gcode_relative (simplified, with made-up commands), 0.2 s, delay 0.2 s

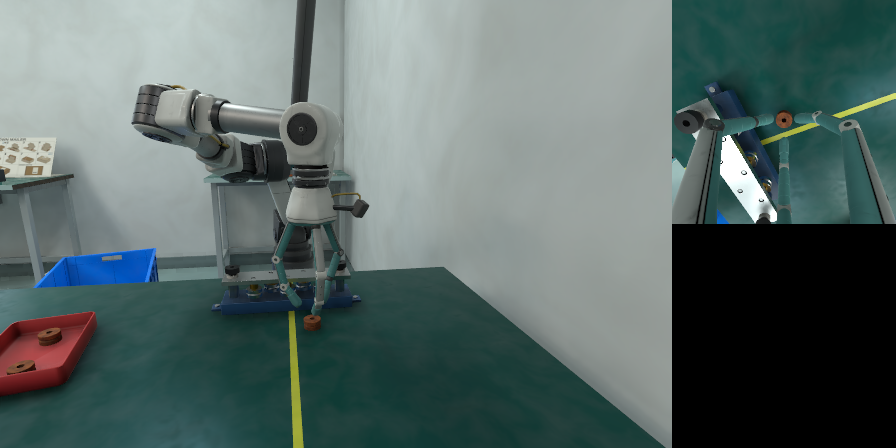R 739 -167 48, -1 0 -100, 41 -91 0, 38, tips 0 -25 199, 22 13 200, -22 13 200. Base. Camera 1295 -349 329, -90 37 -24, 38 93 0

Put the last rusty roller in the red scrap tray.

G91 G1 X-0.9 Y-0.1 Z-9.5 A0.0 B0.0 C0.0 S37.7
